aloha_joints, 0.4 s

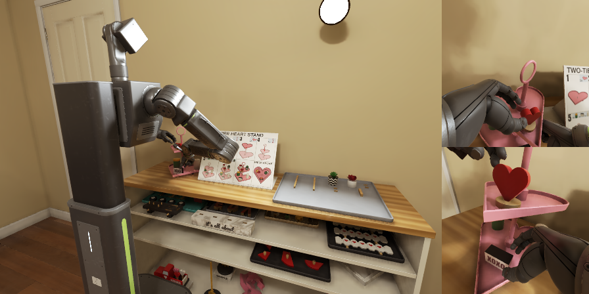R joints 37 34 -72 108 20 -49 80, 457 6 60, -7 49 -87, 99 12 -1, 34, tips 13 16 105, 20 63 106, 5 62 105, -8 33 56, -18 32 50. L joints 27 51 -47 130 27 -49 92, 466 70 206, 11 -73 -67, -99 -13 -2, 25, tips 13 -20 104, 20 -57 105, 6 -58 105, -8 -34 55, -18 -32 50. Torso joints 768. Base. Camera -624 -708 463, 90 38 -22, 39 -92 -2
[0.474, 0.883, -0.826, 2.261, 0.479, -0.856, 1.611, 0.31, 0.013, -0.020, 0.104, 0.020, -0.057, 0.105, 0.006, -0.058, 0.105, -0.008, -0.034, 0.055, -0.018, -0.032, 0.050, 0.640, 0.602, -1.249, 1.881, 0.355, -0.851, 1.388, 0.43, 0.013, 0.016, 0.105, 0.020, 0.063, 0.106, 0.005, 0.062, 0.105, -0.008, 0.033, 0.056, -0.018, 0.032, 0.050, 0.768, 0.000, 0.000, 0.000]

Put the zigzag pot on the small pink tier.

[0.290, 1.029, -0.849, 2.363, 0.352, -0.757, 1.615, 0.71, 0.013, -0.004, 0.104, 0.020, -0.075, 0.105, 0.006, -0.075, 0.105, -0.008, -0.034, 0.055, -0.018, -0.032, 0.051, 0.733, 0.793, -1.320, 2.066, 0.540, -0.813, 1.168, 0.78, 0.013, 0.001, 0.105, 0.020, 0.077, 0.106, 0.005, 0.077, 0.105, -0.008, 0.033, 0.056, -0.018, 0.032, 0.050, 0.768, 0.000, 0.000, 0.000]
